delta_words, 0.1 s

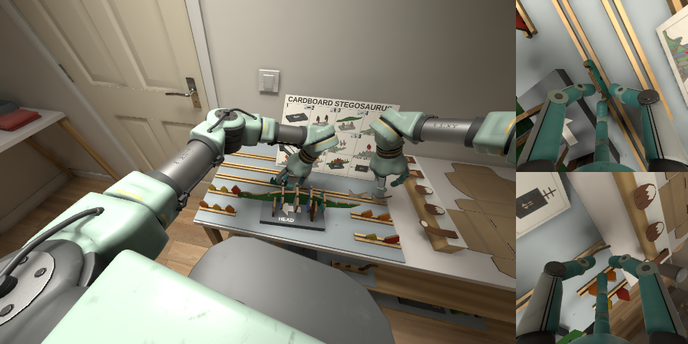R 436 468 358, 41 91 -8, 27 -20 -94, 23, tips 0 -20 146, 17 10 146, -17 10 146. L 107 535 423, -34 94 7, 20 0 98, 24, tips 0 20 147, 17 -10 146, -17 -10 147. Base. Camera 585, 0 75 66, 100 0 0

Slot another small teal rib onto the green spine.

R down 6 tipaway 0 close 1t500499500i500500500m500500500 L up 1 close 6t500495500i496503500m504502500 B500500500
